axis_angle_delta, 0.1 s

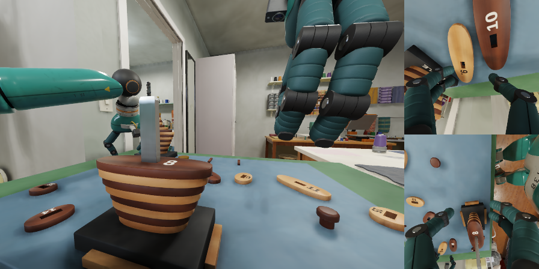R 332 -90 1035, 3 17 -98, -94 34 3, 64, tips 0 -41 145, 12 41 147, -12 40 147. L 665 261 934, 40 24 -88, -66 75 -9, 62, tips 0 40 145, 12 -39 146, -12 -39 146. Base. Head 0 5. Camera 195 0 1034, 100 0 -9, 0 -100 0

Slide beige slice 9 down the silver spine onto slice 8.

right position: 0.0 0.0 0.0; rotation: 0.48 0.86 -0.14 0.1; gripper: 6.4; thumb: 0.0 0.0 0.0; index: 0.0 0.0 0.0; middle: 0.0 0.0 0.0
left position: 0.8 0.1 -0.3; rotation: 0.18 -0.24 0.95 4.2; gripper: 6.3; thumb: 0.0 0.0 0.0; index: 0.0 0.0 0.0; middle: 0.0 0.0 0.0
base: 0.0 0.0 0.0
head: 0.0 0.2
